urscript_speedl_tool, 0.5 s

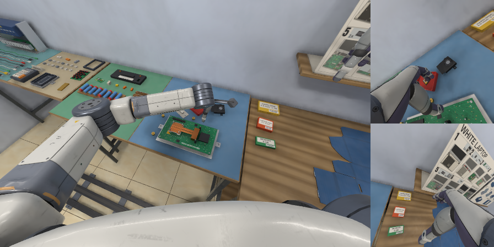R 416 198 325, 0 100 0, 73 0 68, 96, tips 15 -12 123, 21 106 124, 4 106 125, -13 107 122, -28 104 102. L 95 491 425, 1 100 1, -22 1 -97, 74, tips 15 -2 124, 24 -91 125, 6 -91 125, -10 -41 66, -22 -40 60. Base. Head -5 54. Camera 564, 0 81 59, 100 0 0

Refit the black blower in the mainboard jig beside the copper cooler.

speedl(in_tool([0.000, 0.000, 0.000, 0.00, 0.00, 0.00]), a=5) # right
rq_move(0) # right
set_thumb([0.000, 0.000, 0.000]) # right
set_index([0.000, 0.000, 0.000]) # right
set_middle([0.000, 0.000, 0.000]) # right
set_ring([0.000, 0.000, 0.000]) # right
set_little([0.000, 0.000, 0.000]) # right
speedl(in_tool([0.081, -0.130, 0.035, -0.02, -0.02, -0.20]), a=5) # left
rq_move(59) # left
set_thumb([0.000, 0.000, 0.000]) # left
set_index([0.000, 0.000, 0.000]) # left
set_middle([0.000, 0.000, 0.000]) # left
set_ring([0.000, 0.000, 0.000]) # left
set_little([0.000, 0.000, 0.000]) # left
set_base([0.000, 0.000, 0.000])
set_head([0.00, 0.00])
